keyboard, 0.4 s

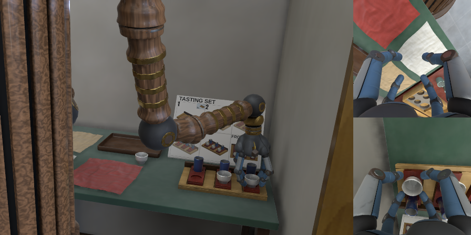R 321 556 1139, 11 99 -1, -59 8 81, 70, tips 0 -45 179, 44 -1 179, 0 44 179, -44 0 179. L -469 418 1273, 0 100 0, -16 0 -99, 79, tips 0 50 179, 49 0 179, 0 -49 179, -49 0 179. Base. Camera 617, 2 28 96, 100 -6 0

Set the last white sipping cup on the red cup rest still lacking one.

R> r8 s1
